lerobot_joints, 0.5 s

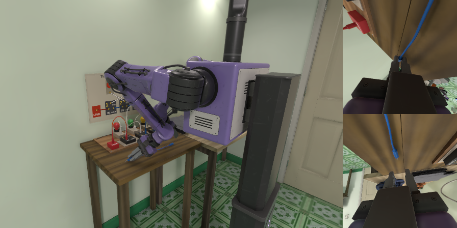R joints 104 2 43 95 -50 -98 26, 416 -138 65, -2 -63 -78, 100 -4 0, 30. L joints 98 5 36 113 -94 -102 71, 427 164 29, 55 51 -66, -79 6 -61, 10. Torso joints 804. Base. Camera -231 648 498, 62 -73 -29, -75 -66 3
{"right_j1.pos": 103.5, "right_j2.pos": 1.6, "right_j3.pos": 42.5, "right_j4.pos": 95.0, "right_j5.pos": -49.7, "right_j6.pos": -98.3, "right_j7.pos": 25.5, "right_grip.pos": 32, "left_j1.pos": 97.8, "left_j2.pos": 4.9, "left_j3.pos": 36.0, "left_j4.pos": 112.6, "left_j5.pos": -94.0, "left_j6.pos": -101.9, "left_j7.pos": 71.0, "left_grip.pos": 10, "t1.pos": 804.0, "forward.pos": 0.0, "left.pos": 0.0, "turn_left.pos": 0.0}

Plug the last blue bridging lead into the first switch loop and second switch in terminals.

{"right_j1.pos": 99.2, "right_j2.pos": -9.0, "right_j3.pos": 40.6, "right_j4.pos": 84.2, "right_j5.pos": -42.5, "right_j6.pos": -104.3, "right_j7.pos": 27.7, "right_grip.pos": 32, "left_j1.pos": 97.3, "left_j2.pos": 1.5, "left_j3.pos": 31.6, "left_j4.pos": 115.9, "left_j5.pos": -100.1, "left_j6.pos": -108.0, "left_j7.pos": 89.4, "left_grip.pos": 0, "t1.pos": 802.5, "forward.pos": 0.2, "left.pos": 0.0, "turn_left.pos": 0.0}
